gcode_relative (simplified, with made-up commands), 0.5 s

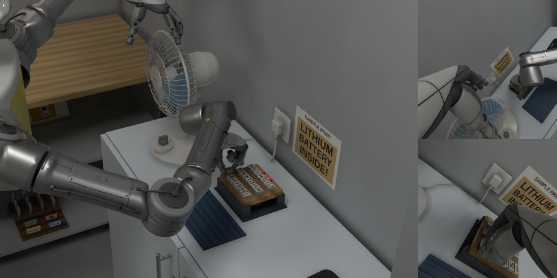R 654 50 885, 0 0 -100, 95 32 0, 6, tips 16 35 134, 17 66 135, 7 49 68, -11 46 60. L 465 145 1248, 0 0 -100, -100 0 0, 104, tips 9 10 133, 25 -112 135, 6 -113 135, -11 -113 131. Base. Camera 355 -1420 1990, 13 82 -56, 99 -16 1

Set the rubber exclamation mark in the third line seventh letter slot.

T1 G91 G1 X-1.8 Y0.1 Z-13.0 A0.0 B0.0 C0.0 S0.0
T2 G91 G1 X-0.4 Y-0.1 Z0.2
